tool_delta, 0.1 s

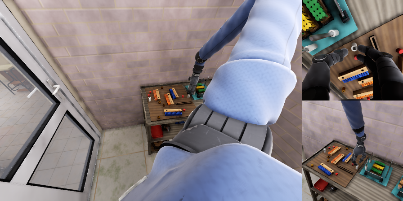R 387 642 778, 0 100 0, -38 0 -93, 25, tips 0 -25 177, 15 23 177, -15 23 178. Base. Head -46 44. Camera 735, 0 70 71, 100 0 0

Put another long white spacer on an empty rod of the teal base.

R500504503499500500501t500500500i500500500m500500500
